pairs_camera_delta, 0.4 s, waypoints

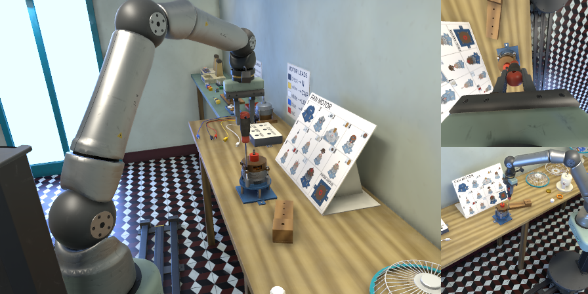R 72 -81 1072, 6 93 37, -99 10 -10, 29. Base. Camera 610, -7 -92 -38

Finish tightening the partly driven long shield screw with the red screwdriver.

position x=-2 y=+2 z=+4 rotation rx=+3.4 ry=+44.4 rz=+17.4 grip=-9
